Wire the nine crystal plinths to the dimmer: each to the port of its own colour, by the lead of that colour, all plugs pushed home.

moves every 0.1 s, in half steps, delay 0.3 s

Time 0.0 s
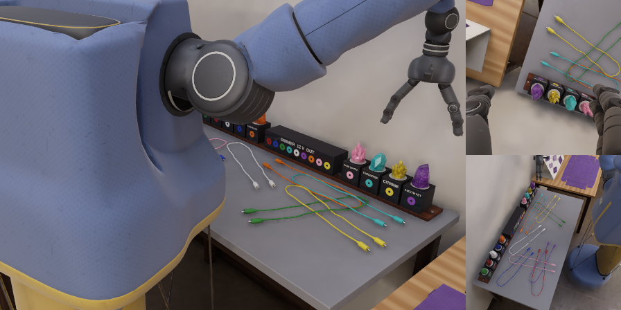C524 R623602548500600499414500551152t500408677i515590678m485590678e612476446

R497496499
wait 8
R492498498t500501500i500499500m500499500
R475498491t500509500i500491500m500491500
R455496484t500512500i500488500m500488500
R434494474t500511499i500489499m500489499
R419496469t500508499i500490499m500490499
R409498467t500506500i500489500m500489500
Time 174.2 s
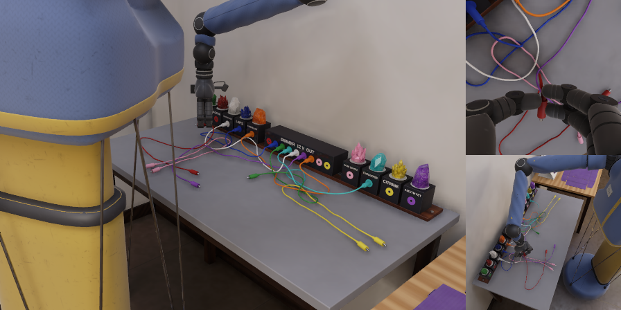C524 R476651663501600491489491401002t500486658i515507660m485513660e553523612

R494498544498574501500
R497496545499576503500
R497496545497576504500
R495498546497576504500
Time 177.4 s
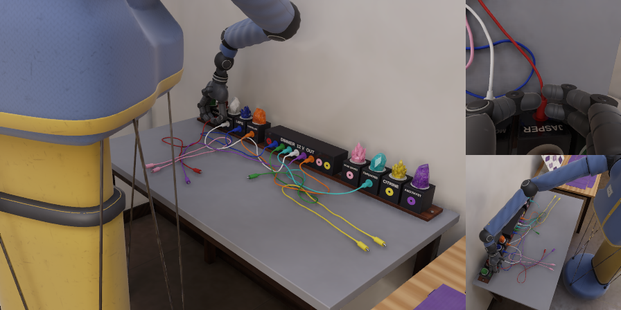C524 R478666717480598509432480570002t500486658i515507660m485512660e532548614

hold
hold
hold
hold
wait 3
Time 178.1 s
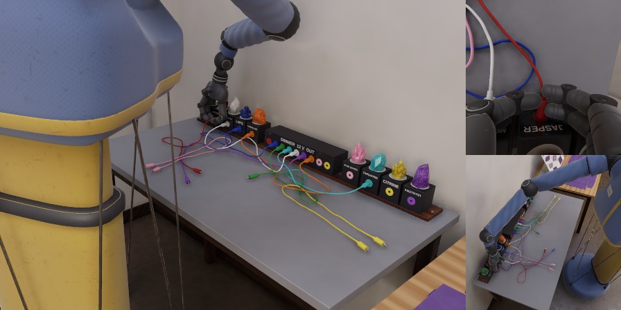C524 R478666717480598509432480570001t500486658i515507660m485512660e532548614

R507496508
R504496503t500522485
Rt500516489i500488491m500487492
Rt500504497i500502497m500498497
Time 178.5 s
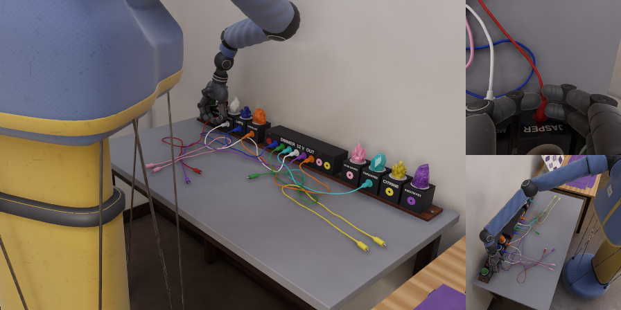C524 R478666717480598509432480570001t500486658i515507660m485512660e532548614

Rt500495500i500511499m500506499
Rt500493501i500512500m500507500
R499496503t500493501i500511501m500506500
Rt500496501i500505501m500505501
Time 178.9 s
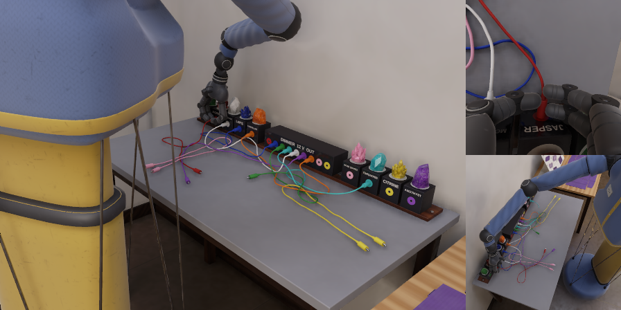C524 R479666717480598509432480570006t500485657i515511659m485515660e533548614

R497494499500500500500t500499500i500501500m500504501
R496492497t500501500i500499500
R492480489
R485464476500496500500
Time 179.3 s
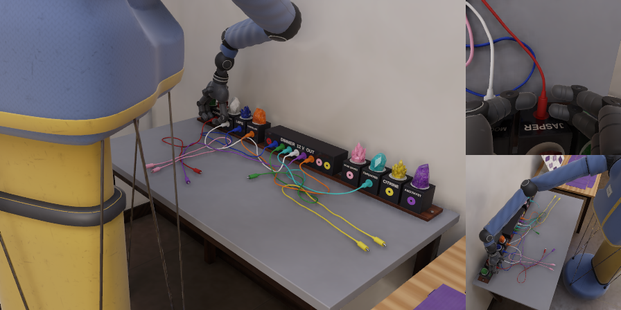C524 R479666718480598509432480570020t500478659i515520660m485520660e533548614

R481456460499478498500m500499500
R480454447499458498500m500498500
R481460440499440498500
R485472435498428496500
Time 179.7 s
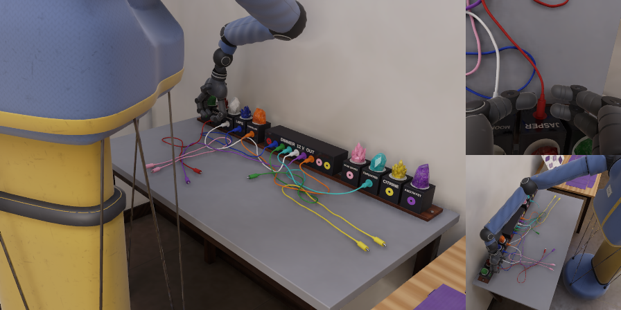C524 R476660713480598508427480565019t500479658i515520660m485522660e538546612

R489480438498424496500
R490488439498422496500e498462517
R494492442500422496500
R494494442500420496500
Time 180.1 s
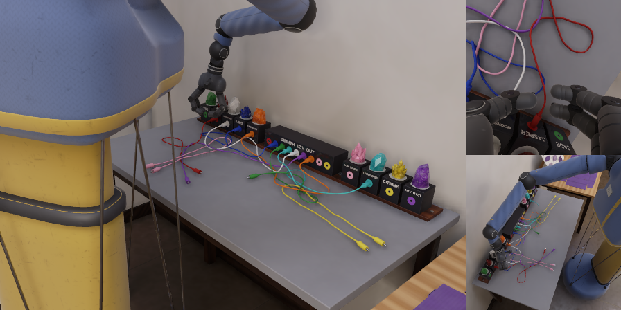C524 R474654701481598500406482528018t500479658i515520660m485520660e543541612

R495496444501422497500
R495498448501422497500
R498498451501422497500
R496500450501422497500
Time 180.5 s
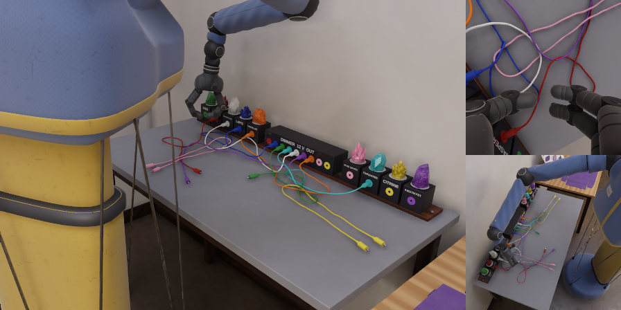C524 R473653688487599491406485470018t500479659i515520660m485520660e544533614

R497500452503424496500
R496498450504422498500e499468510
R496498450502422499500
R498498454503424501500
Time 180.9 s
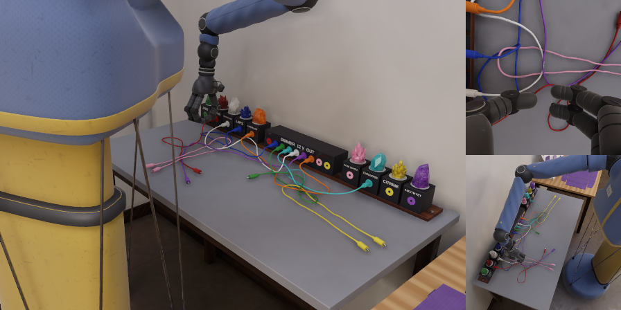C524 R473653677495599487439487422018t500479659i515519660m485520660e545527616

R497500452503424501500
R498498454503424501500
R497500452503422501500
R498500451503422501500e512474498
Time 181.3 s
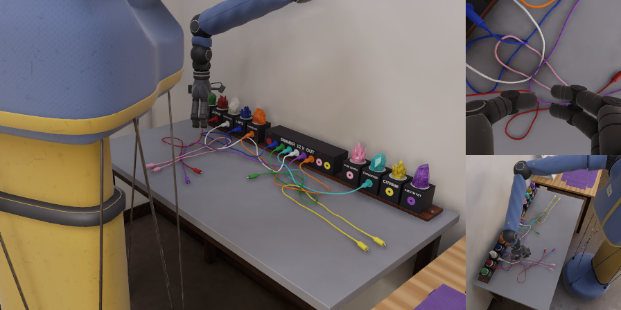C524 R473654666503599490494490401018t500479659i515519660m485520660e546520617

R498498451502424504500e512472498
R497498449502424504500e514472497
R498500451502424504500
R499500448499424503500
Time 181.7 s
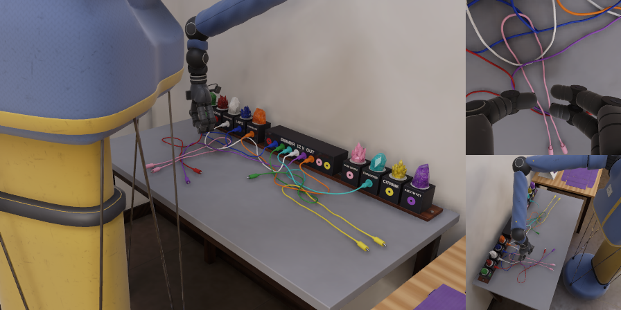C524 R473654656506600495551492415018t500479659i515519660m485520660e548515617

R499498448499424503500
R498500446499424503500
R499500444499422503500
R498500442498424505500
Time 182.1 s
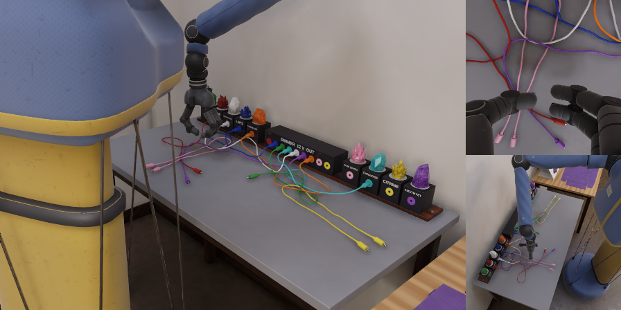C524 R473654645506600499590495458018t500479659i515519660m485520660e551508616

R498504437497426504500e536514474
R499508435497426504500e535522472
R500514432497428504500e520512482
R499520435498434501500
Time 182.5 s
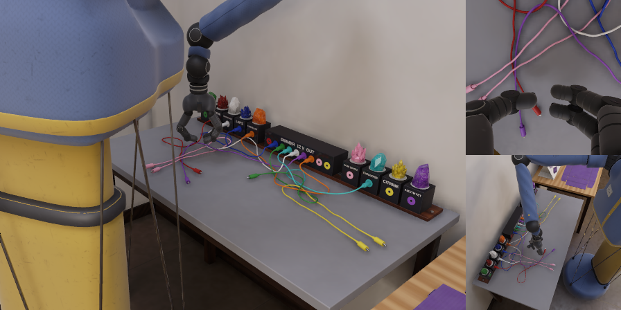C524 R473655631502600501597498523018t500479659i515519660m485520660e557506612

R498532446498456501500
R497540461498476501500
R498538476498490501500
R498528492500498500500
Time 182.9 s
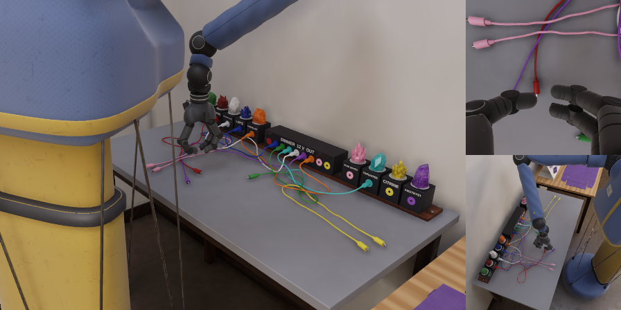C524 R474659618500600501578500563018t500479659i515519660m485520660e559508611

R499514498
hold
hold
hold
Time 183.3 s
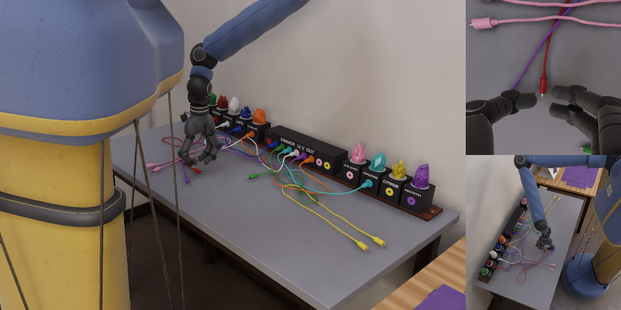C524 R474667614500600500573500568018t500479659i515519660m485520660e559514610

R489506508
R482518517
R482528517
R483532514
R488526507
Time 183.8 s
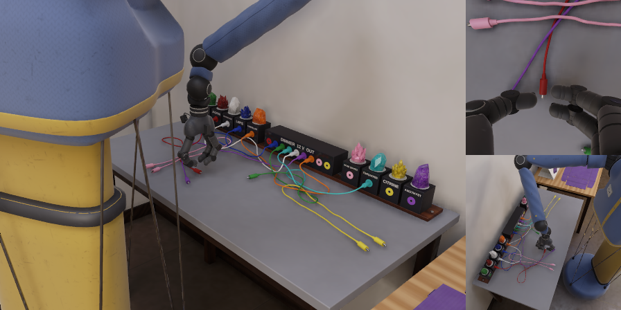C524 R472669615500600500573500568018t500479659i515519660m485520660e557516611

R494518501t500504500i500496500m500496500
R499508498i500495500m500495500
Rt500504500i500495500m500495500
Rt500504500i500495500m500495500
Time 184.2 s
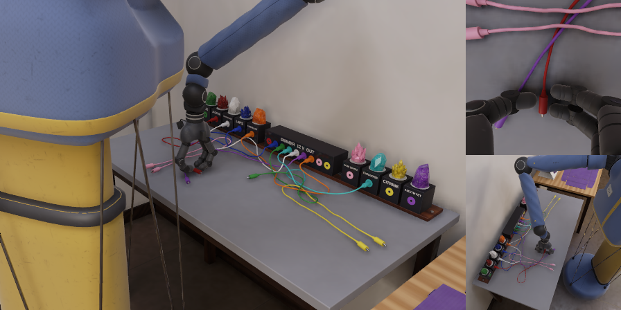C524 R470675618500600499574500568017t500480658i515519660m485520660e553521612

R497498499t500498500i500495500m500499500
Ri500495500
Ri500494500
Ri500495500
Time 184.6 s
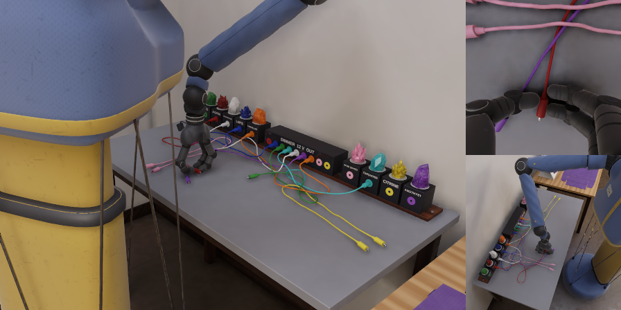C524 R470676618500600500573500568008t500484659i515514660m485515661e554521612

Rt500502499i500499499m500499499
Rt500511495i500494495m500492496
Rt500519489i500487491m500485492
Rt500523485i500482488m500481489
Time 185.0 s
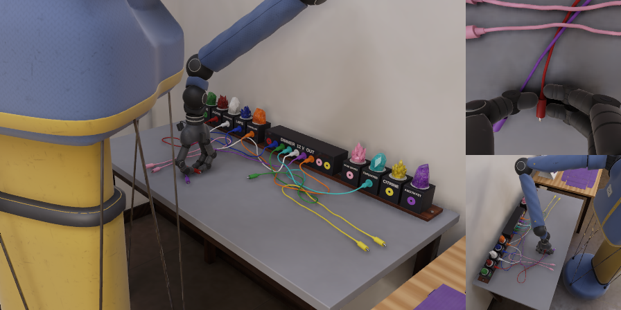C524 R470676618500600500573500568008t500481659i515508661m485515660e554521612

Rt500521486
Rm500481489
Ri500482489
Rt500521487
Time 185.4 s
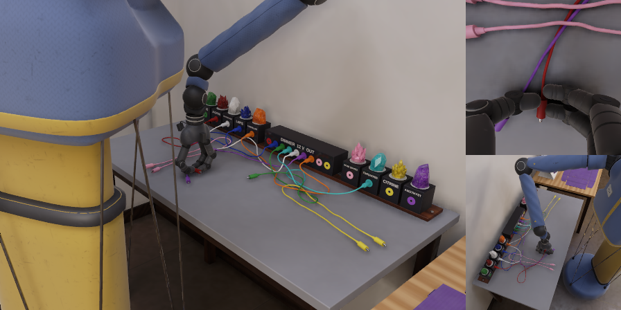C524 R470676618500600500573500568003t500485657i515508660m485513660e554521612

Ri500481489
hold
hold
hold
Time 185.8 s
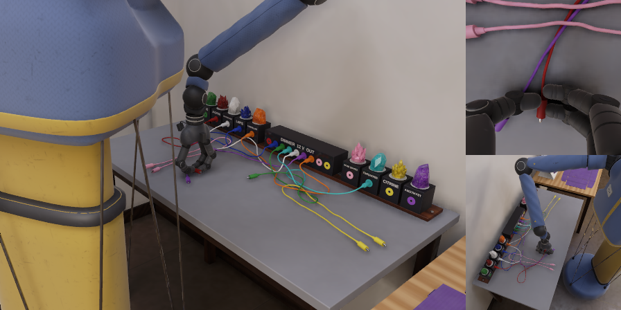C524 R470676618500600500573500568002t500486657i515508660m485513660e554521612

hold
hold
R499500498
hold
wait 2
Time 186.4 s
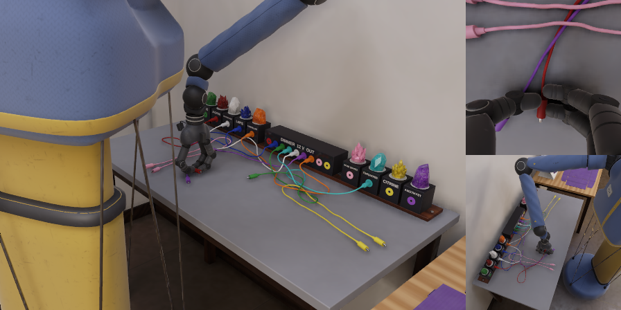C524 R470676618500600500573500568002t500486657i515508660m485513660e554521612

R499480498
R499460498500504500500
R501444502498522501500
R506436506497544504500
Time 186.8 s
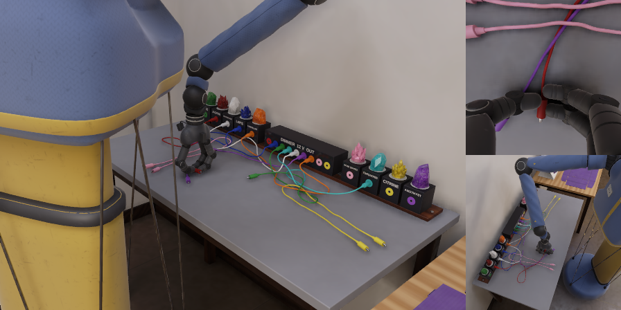C524 R470676618500600500573500568002t500486657i515508660m485513660e554521612

R512440509498562505500t500521485m500480488e546472471
R517446514498574505500
R522458515498576505500
R524468519498576505500
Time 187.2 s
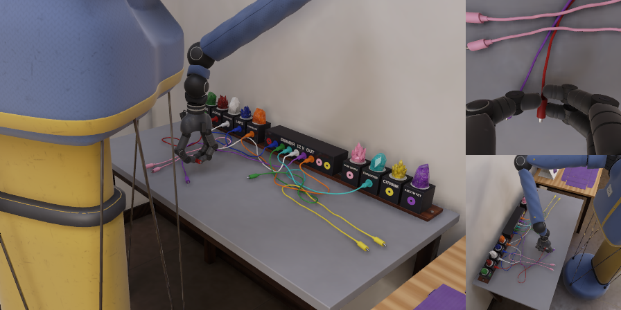C524 R471664619498600499587502549002t500486658i515508660m485513660e561513608

R525474521501576506500
R527478520503576505500e546502455
R527482520503578505500
R525486521505576504500
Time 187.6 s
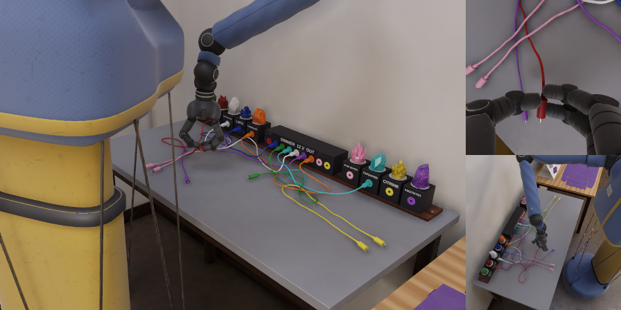C524 R476656622494600501600506499002t500486658i515508660m485513660e570512601

R527490520505576504500
R527492520506576503500e524512469
R524496519505576502500
R522494520505578502500
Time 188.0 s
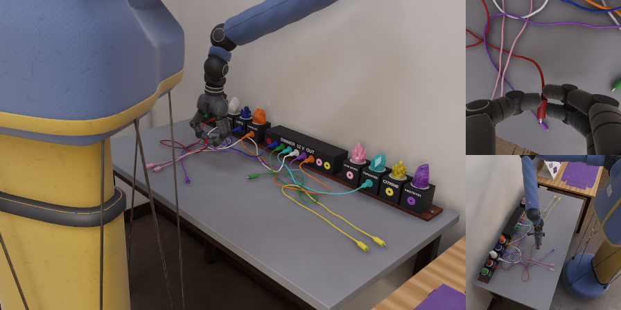C524 R482652627492599507582511444002t500486658i515508660m485513660e578514592

R524496519507578501500
R524498519508576498500e499514498
R523498517506576499500e489510508
R520496521506576499500
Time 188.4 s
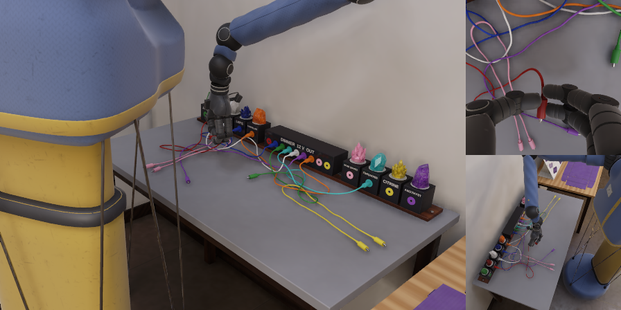C524 R489651633497599515530516406002t500486658i515508660m485513660e582518586

R520498521507576496500
R522500520506578494500
R522498520503578494500e465506537
R523498522503578494500e454466559
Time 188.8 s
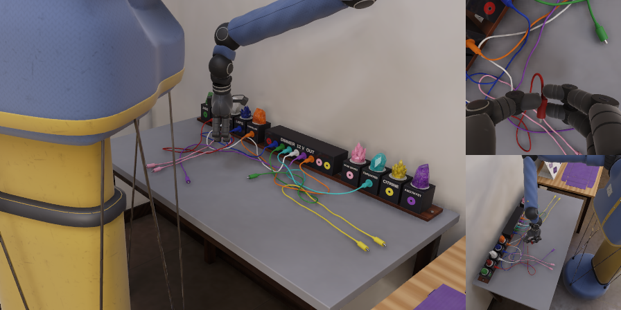C524 R494651637507598519480520404002t500486658i515508660m485513660e580520588

R522500524502576492500e443446572
R524500523501576493500e442448565
R526500522501576493500e451460552
R528500523501578493500e450464547
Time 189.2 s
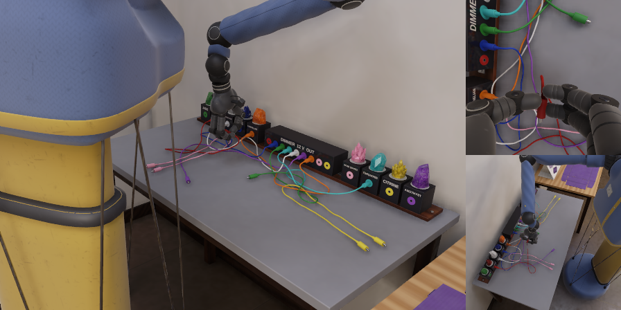C524 R500652641520597514430524433002t500486658i515508660m485513660e572519597

R531504524499576494500e459486534
R534506525496578493500e463488529
R536512524496578493500e472500520
R537514526496576493500e482522510
